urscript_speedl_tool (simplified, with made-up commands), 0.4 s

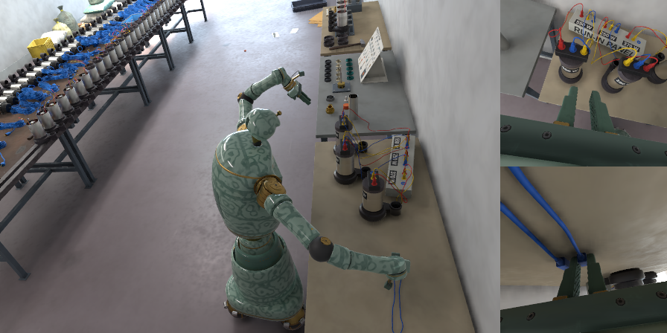R 380 1413 1046, 23 71 67, -95 0 32, 12. L 137 1041 1842, 64 77 -10, -14 -1 -99, 20. Base. Camera 1428, -10 61 79, 99 17 0

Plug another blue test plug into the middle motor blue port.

right: speedl(in_tool([-0.103, 0.026, -0.062, -0.11, 0.19, -0.12]), a=5)
right: rq_move(255)
left: speedl(in_tool([0.000, 0.000, 0.000, 0.00, 0.00, 0.00]), a=5)
left: rq_move(209)
set_base([0.000, 0.000, 0.000])
